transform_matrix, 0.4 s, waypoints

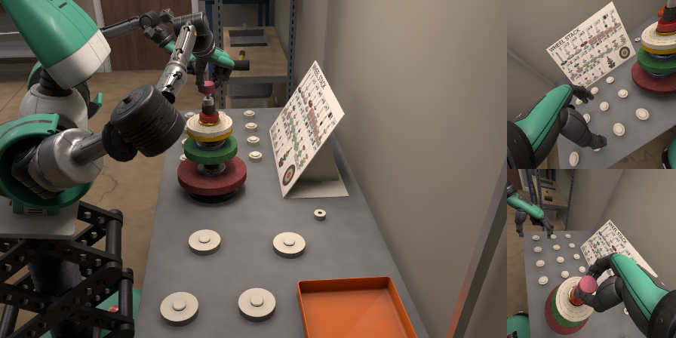R 444 59 1110, -16 21 -96, 81 59 0, 32, tips 15 23 124, 24 70 126, 6 69 125, -10 42 56, -22 42 51. L 408 354 998, -4 -16 -99, -97 26 0, 80, tips 15 1 124, 24 -94 125, 6 -95 125, -10 -40 66, -22 -39 59. Base. Camera 299 -1087 1574, 19 82 -53, 97 -22 0
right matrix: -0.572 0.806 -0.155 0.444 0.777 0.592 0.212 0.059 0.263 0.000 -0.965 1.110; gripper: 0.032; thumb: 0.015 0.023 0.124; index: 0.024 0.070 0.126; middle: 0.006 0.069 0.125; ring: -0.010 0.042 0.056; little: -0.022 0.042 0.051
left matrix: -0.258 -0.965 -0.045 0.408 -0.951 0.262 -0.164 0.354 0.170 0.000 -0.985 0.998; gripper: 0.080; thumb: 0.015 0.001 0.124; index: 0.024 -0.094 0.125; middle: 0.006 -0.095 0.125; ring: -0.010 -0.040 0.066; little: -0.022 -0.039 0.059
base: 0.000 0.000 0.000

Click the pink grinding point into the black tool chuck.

right matrix: -0.572 0.806 -0.155 0.445 0.777 0.593 0.212 0.057 0.263 0.001 -0.965 1.108; gripper: 0.017; thumb: 0.019 0.056 0.112; index: 0.022 0.052 0.120; middle: 0.006 0.053 0.119; little: -0.021 0.041 0.051
left matrix: -0.258 -0.965 -0.045 0.407 -0.951 0.262 -0.164 0.354 0.170 0.000 -0.986 0.998; ring: -0.010 -0.040 0.065; little: -0.021 -0.040 0.060
